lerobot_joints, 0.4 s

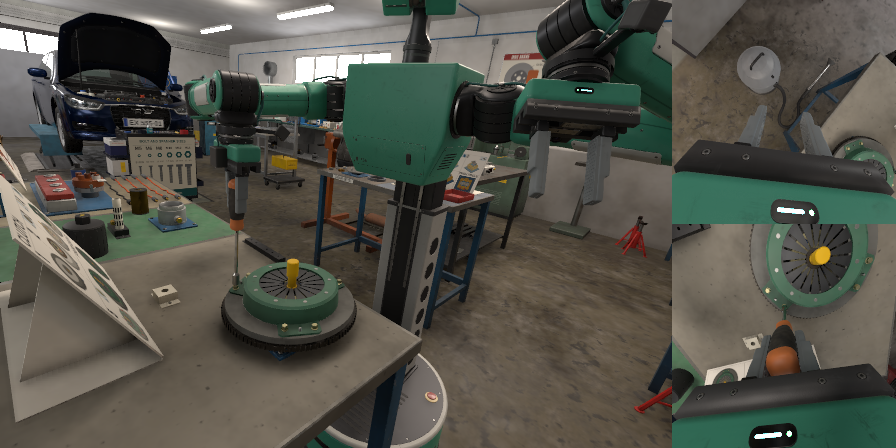R joints 84 26 -84 98 -95 94 -98, 577 -61 248, 0 0 -100, 18 98 0, 29. L joints 64 81 -45 126 71 -97 -116, 502 456 384, 43 21 -88, 42 -91 0, 45. Torso joints 731. Base. Camera 948 489 445, -74 -59 -33, -64 76 9
{"right_j1.pos": 84.2, "right_j2.pos": 25.7, "right_j3.pos": -84.2, "right_j4.pos": 97.7, "right_j5.pos": -94.9, "right_j6.pos": 93.9, "right_j7.pos": -98.1, "right_grip.pos": 26, "left_j1.pos": 64.2, "left_j2.pos": 81.2, "left_j3.pos": -44.7, "left_j4.pos": 126.0, "left_j5.pos": 71.5, "left_j6.pos": -96.7, "left_j7.pos": -116.3, "left_grip.pos": 41, "t1.pos": 730.5, "forward.pos": 0.0, "left.pos": 0.0, "turn_left.pos": 0.0}

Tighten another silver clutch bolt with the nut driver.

{"right_j1.pos": 85.0, "right_j2.pos": 26.0, "right_j3.pos": -85.3, "right_j4.pos": 97.8, "right_j5.pos": -94.5, "right_j6.pos": 93.5, "right_j7.pos": -137.9, "right_grip.pos": 0, "left_j1.pos": 64.2, "left_j2.pos": 81.2, "left_j3.pos": -44.7, "left_j4.pos": 126.0, "left_j5.pos": 71.4, "left_j6.pos": -96.7, "left_j7.pos": -116.3, "left_grip.pos": 41, "t1.pos": 730.5, "forward.pos": -0.1, "left.pos": -0.2, "turn_left.pos": 0.0}
